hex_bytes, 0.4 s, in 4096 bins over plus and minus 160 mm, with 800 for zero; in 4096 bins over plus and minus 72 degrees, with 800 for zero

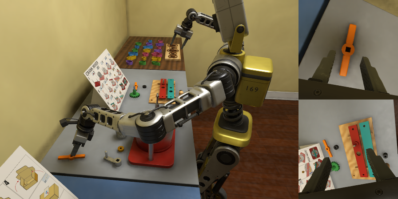R 185 406 1375, -34 93 15, 93 36 -10, 64. L -322 650 669, -46 89 -4, -9 0 100, 46. Base. Camera 705, 0 52 86, 100 0 0

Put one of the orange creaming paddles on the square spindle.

8008008008008008006B18068039D680080080095D800800800
